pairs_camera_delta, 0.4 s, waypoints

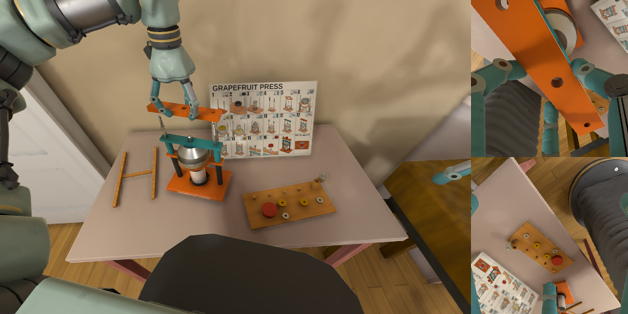R 423 67 290, 0 68 73, -88 35 -32, 142, tips 0 -82 147, 71 41 147, -71 41 147. L -136 -121 481, 0 68 74, 24 -71 66, 51, tips 0 33 152, 28 -16 146, -31 -16 146. Base. Camera 599, 0 -68 -73

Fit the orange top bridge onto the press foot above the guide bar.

R: position x=+0 y=+0 z=+0 | L: position x=-3 y=+16 z=+11 rotation rx=+3.2 ry=+1.2 rz=-1.1 grip=-15 thumb thumb_x=+0 thumb_y=-8 thumb_z=-2 index index_x=-2 index_y=+7 index_z=-2 middle middle_x=+0 middle_y=+4 middle_z=+0 | base forward=+0 left=+0 turn_left=+0.0
